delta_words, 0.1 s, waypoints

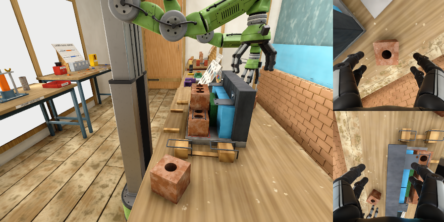R 325 107 630, 4 100 -8, -99 5 9, 103, tips 18 -60 146, 18 59 147, -18 59 147, -18 -60 147. L 517 263 1010, -2 100 1, 75 1 67, 111, tips 18 64 147, 18 -63 147, -18 -62 147, -18 63 146. Base. Camera 1167, -1 40 92, 100 3 0

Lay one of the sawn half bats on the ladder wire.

R right 26 up 3 near 47 tipaway 2 cw 1 tipright 2 open 1t500499501i500500500m500500500r500500500 L right 3 down 33 near 10 ccw 4 tipright 1 close 1t500499500i500500500m500500500r500500500 B500500500
